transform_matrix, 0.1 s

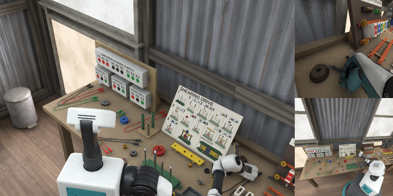R 466 -655 -4, 48 -5 -87, -8 -100 1, 0, tips 18 36 106, 19 50 108, 6 45 62, -10 42 56, -22 41 51. Base. Camera -679 -311 1271, 80 13 -59, 16 -99 0
matrix: 0.872 -0.082 0.483 0.466 -0.069 -0.997 -0.045 -0.655 0.485 0.006 -0.874 -0.004; gripper: 0.000; thumb: 0.018 0.036 0.106; index: 0.019 0.050 0.108; middle: 0.006 0.045 0.062; ring: -0.010 0.042 0.056; little: -0.022 0.041 0.051
base: 0.000 0.000 0.000

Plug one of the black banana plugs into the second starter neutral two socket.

matrix: 0.872 -0.083 0.482 0.466 -0.070 -0.997 -0.044 -0.656 0.484 0.005 -0.875 0.004; gripper: 0.001; thumb: 0.018 0.036 0.107; index: 0.020 0.054 0.107; middle: 0.006 0.044 0.069; ring: -0.010 0.041 0.058; little: -0.022 0.041 0.052
